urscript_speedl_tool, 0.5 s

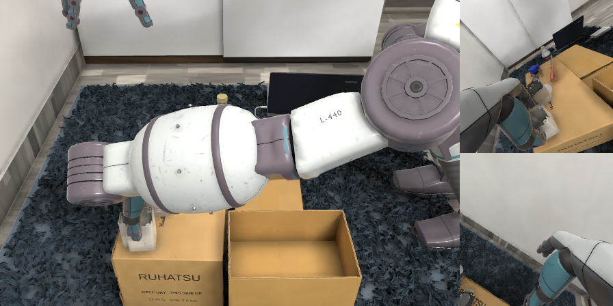R -235 341 843, 0 100 0, -100 0 -1, 119, tips 21 -13 152, 30 130 154, 6 130 155. L -184 659 613, 0 100 0, 8 0 -100, 29, tips 21 -24 153, 22 -92 154, 9 -54 87. Camera 925, 0 62 78, 100 0 0

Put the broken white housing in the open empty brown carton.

speedl(in_tool([0.000, 0.000, 0.000, 0.00, 0.00, 0.00]), a=5) # right
rq_move(0) # right
set_thumb([0.000, 0.000, 0.000]) # right
set_index([0.000, 0.000, 0.000]) # right
set_middle([0.000, 0.000, 0.000]) # right
speedl(in_tool([0.003, 0.003, -0.108, 0.00, 0.00, 0.00]), a=5) # left
rq_move(224) # left
set_thumb([0.000, 0.000, 0.000]) # left
set_index([0.000, 0.000, 0.000]) # left
set_middle([0.000, 0.000, -0.010]) # left
